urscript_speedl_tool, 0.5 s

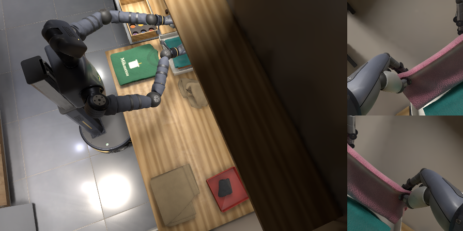R 200 1200 895, 55 77 32, 66 -64 39, 3, tips 16 39 124, 22 56 127, 7 57 127, -12 47 119, -28 49 109. L 135 1197 1074, 64 76 11, -75 65 -13, 2, tips 17 -40 124, 22 -56 127, 6 -57 127, -12 -49 120, -28 -49 110. Base. Camera 2136, 7 95 32, 100 -7 0

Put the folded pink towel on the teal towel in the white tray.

speedl(in_tool([-0.007, 0.010, 0.077, 0.09, 0.00, 0.01]), a=5) # right
rq_move(255) # right
set_thumb([0.000, 0.000, 0.000]) # right
set_index([0.000, 0.000, 0.000]) # right
set_middle([0.000, 0.000, 0.000]) # right
set_ring([0.000, 0.000, 0.000]) # right
set_little([0.000, 0.000, 0.000]) # right
speedl(in_tool([-0.011, -0.008, 0.076, -0.10, 0.00, 0.00]), a=5) # left
rq_move(255) # left
set_thumb([0.000, 0.000, 0.000]) # left
set_index([0.000, 0.000, 0.000]) # left
set_middle([0.000, 0.000, 0.000]) # left
set_ring([0.000, 0.000, 0.000]) # left
set_little([0.000, 0.000, 0.000]) # left
set_base([0.000, 0.000, 0.000])
